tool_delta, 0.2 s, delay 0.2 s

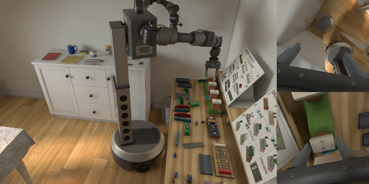R 576 798 1464, 0 100 0, -98 0 18, 66. L 329 657 1986, 0 100 0, 20 0 -98, 110. Base. Camera 1716, -2 54 84, 100 3 0

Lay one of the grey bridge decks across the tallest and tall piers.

R501528460499500478503 L500500500 B500500500
